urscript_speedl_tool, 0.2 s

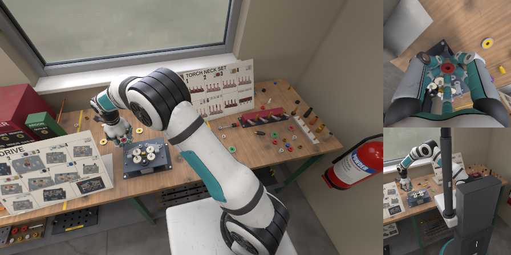R -326 730 478, -1 100 1, 96 1 26, 31, tips 0 -22 146, 23 -8 146, 14 20 146, -13 19 146, -21 -7 147. Base. Camera 1701, 0 80 60, 100 0 0

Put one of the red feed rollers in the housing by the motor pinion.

speedl(in_tool([-0.201, 0.088, -0.084, -0.01, -0.03, -0.08]), a=5)
rq_move(229)
set_thumb([0.000, 0.000, 0.000])
set_index([-0.002, 0.009, 0.001])
set_middle([0.000, 0.000, 0.000])
set_ring([-0.006, -0.006, 0.000])
set_little([-0.002, 0.007, 0.001])
set_base([0.000, 0.000, 0.00])
